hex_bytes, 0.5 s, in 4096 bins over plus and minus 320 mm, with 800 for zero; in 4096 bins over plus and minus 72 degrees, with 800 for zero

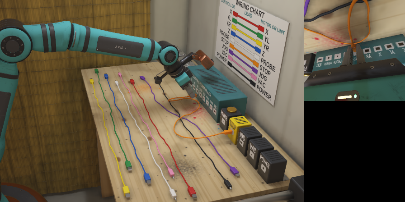R 165 696 1343, 50 85 14, -27 0 96, 12. Camera 1587, 0 48 88, 100 0 0

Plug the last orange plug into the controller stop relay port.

7CC809824800800800FFF
